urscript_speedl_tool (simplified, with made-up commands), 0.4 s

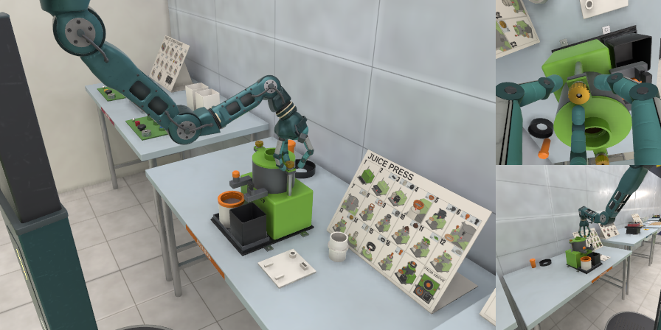R 115 595 1142, 0 100 0, -96 0 27, 46, tips 0 -31 152, 27 16 152, -27 16 152. Base. Camera 860, -1 46 89, 100 2 0

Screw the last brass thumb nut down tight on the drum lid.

speedl(in_tool([0.000, 0.000, 0.000, 0.00, 0.00, 0.00]), a=5)
rq_move(193)
set_thumb([0.000, 0.012, 0.001])
set_index([-0.012, -0.007, 0.000])
set_middle([0.013, -0.008, 0.000])
set_base([0.000, 0.000, 0.000])
